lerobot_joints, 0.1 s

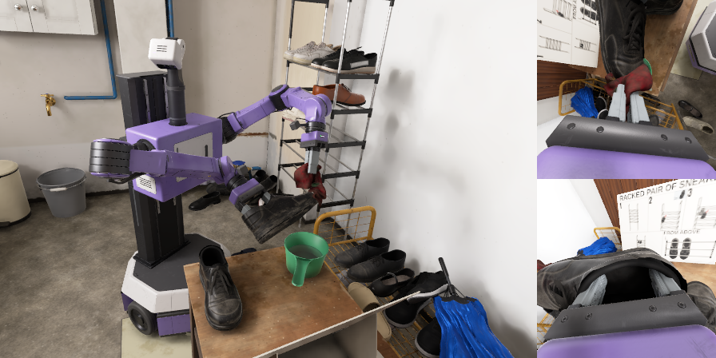R joints 125 41 60 130 -114 -92 -39, 539 -129 765, 90 -9 -42, -14 -98 -11, 74. L joints 130 33 65 83 110 81 -106, 563 81 849, 20 -41 -89, -78 49 -40, 10. Torso joints 419. Base. Camera 951 -834 1277, -46 77 -43, 84 54 6
{"right_j1.pos": 124.7, "right_j2.pos": 41.1, "right_j3.pos": 59.6, "right_j4.pos": 130.1, "right_j5.pos": -113.8, "right_j6.pos": -91.5, "right_j7.pos": -39.4, "right_grip.pos": 79, "left_j1.pos": 130.0, "left_j2.pos": 32.6, "left_j3.pos": 65.2, "left_j4.pos": 83.0, "left_j5.pos": 109.9, "left_j6.pos": 81.0, "left_j7.pos": -105.9, "left_grip.pos": 11, "t1.pos": 419.3, "forward.pos": 0.0, "left.pos": 0.0, "turn_left.pos": 0.0}

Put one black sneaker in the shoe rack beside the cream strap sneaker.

{"right_j1.pos": 129.1, "right_j2.pos": 60.1, "right_j3.pos": 58.3, "right_j4.pos": 133.2, "right_j5.pos": -108.7, "right_j6.pos": -78.6, "right_j7.pos": -61.5, "right_grip.pos": 100, "left_j1.pos": 130.6, "left_j2.pos": 29.2, "left_j3.pos": 65.2, "left_j4.pos": 83.2, "left_j5.pos": 109.3, "left_j6.pos": 82.1, "left_j7.pos": -105.2, "left_grip.pos": 7, "t1.pos": 418.4, "forward.pos": 0.2, "left.pos": -0.1, "turn_left.pos": 0.0}
